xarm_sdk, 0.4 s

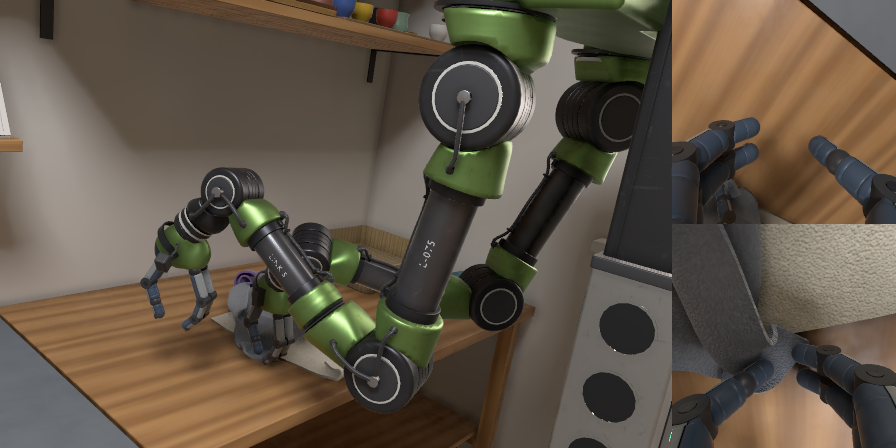R 466 154 19, 4 0 -100, -100 -3 -4, 15, tips 0 -17 145, 12 15 146, -12 17 147. L 489 343 127, 6 0 -100, 89 46 5, 39, tips 0 29 146, 12 -27 147, -12 -28 147. Base. Camera -284 892 533, 62 -75 -23, -74 -66 13
right.set_servo_cartesian([465.6, 153.7, 19.2, -177.7, 0.2, -88.4])
right.set_gripper_position(104)
right.move_thumb(0.0, -16.8, 145.1)
right.move_index(11.5, 14.6, 145.9)
right.move_middle(-11.5, 17.0, 146.9)
left.set_servo_cartesian([488.6, 342.7, 126.5, 177.1, 1.4, 117.4])
left.set_gripper_position(262)
left.move_thumb(0.0, 28.5, 145.7)
left.move_index(11.5, -27.4, 146.6)
left.move_middle(-11.5, -27.5, 146.8)
base.move(0.0, 0.0, 0.0)

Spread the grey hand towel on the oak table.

right.set_servo_cartesian([465.3, 153.8, 17.5, -177.8, 0.2, -88.5])
right.set_gripper_position(111)
right.move_thumb(0.0, -14.7, 144.7)
right.move_index(11.5, 15.6, 146.4)
right.move_middle(-11.5, 16.0, 145.9)
left.set_servo_cartesian([488.7, 342.8, 126.6, 177.1, 1.4, 117.4])
left.set_gripper_position(264)
left.move_thumb(0.0, 27.9, 145.7)
left.move_index(11.5, -27.3, 146.6)
left.move_middle(-11.5, -27.4, 146.8)
base.move(0.0, -0.1, 0.0)
